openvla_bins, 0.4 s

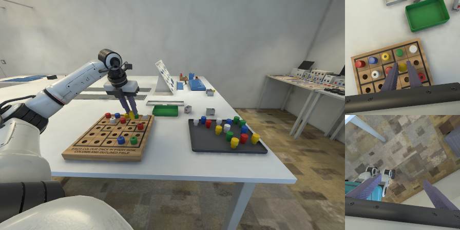R 422 157 -83, 0 89 47, 71 33 -62, 128. L -202 -17 634, 6 68 73, 99 8 -15, 26. Base. Head 45 28. Camera 375, 0 -89 -46

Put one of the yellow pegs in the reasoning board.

128 128 128 128 128 128 255 128 142 135 128 128 128 34 128 128 128 128 128
